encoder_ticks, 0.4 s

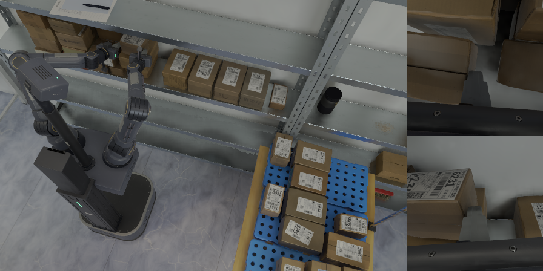R joints 8 6 25 113 69 -17 98, 565 -160 1257, 93 13 -34, 12 -99 -6, 0. L joints 1 28 48 104 69 -45 -86, 573 -8 1257, 92 -23 -33, 22 97 -7, 0. Torso joints 575. Base. Camera -573 -761 2583, 47 11 -87, 26 -97 2
2142,2115,2338,3328,2830,1850,3165,0,2063,2367,2598,3226,2830,1536,1067,0,575,0,0,2048

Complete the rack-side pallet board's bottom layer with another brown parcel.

2142,2097,2342,3346,2827,1867,3176,0,2061,2354,2606,3244,2835,1543,1078,0,575,0,0,2048
